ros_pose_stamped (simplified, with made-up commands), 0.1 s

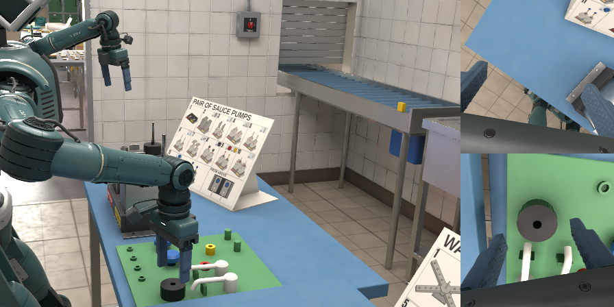R 352 -421 72, 0 0 -100, -33 94 0, 72. L 367 413 317, 15 6 -99, 43 -90 1, 107. Base. Camera 97 -1418 623, 33 90 -28, 94 -34 4
right_pose: {position: {x: 0.3521, y: -0.4215, z: 0.0715}, orientation: {x: -0.170, y: 0.986, z: 0.002, w: 0.001}}
right_gripper: {position: 0.0723}
left_pose: {position: {x: 0.3672, y: 0.4126, z: 0.3170}, orientation: {x: -0.972, y: -0.219, z: -0.083, w: 0.014}}
left_gripper: {position: 0.1075}
base: {forward: 0.0000, left: 0.0000, turn_left: 0.000}

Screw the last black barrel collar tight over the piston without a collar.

right_pose: {position: {x: 0.3528, y: -0.4219, z: 0.0691}, orientation: {x: -0.169, y: 0.986, z: 0.001, w: 0.001}}
base: {forward: 0.0000, left: 0.0002, turn_left: 0.000}
